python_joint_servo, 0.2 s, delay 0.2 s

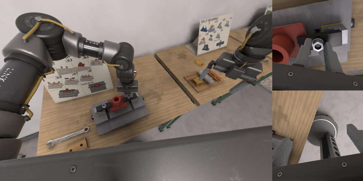R joints 156 56 -138 142 -71 28 -154, 335 -373 313, 0 0 -100, -64 -77 0, 110. L joints 98 -1 -110 101 -69 4 6, 442 -1 116, -1 0 -100, -10 -99 0, 26. Torso joints 837. Base. Camera 121 -9 641, 55 -6 -83, -12 -99 0
right.servo_j([2.718, 0.977, -2.414, 2.482, -1.244, 0.484, -2.687])
right.gripper.move(0.110)
left.servo_j([1.703, -0.023, -1.912, 1.761, -1.203, 0.070, 0.099])
left.gripper.move(0.026)
torso.move(0.837)
base.move(0.000, 0.000, 0.000)

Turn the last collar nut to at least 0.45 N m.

right.servo_j([2.716, 0.977, -2.414, 2.483, -1.243, 0.481, -2.686])
left.servo_j([1.700, -0.025, -1.909, 1.760, -1.208, 0.068, 0.992])
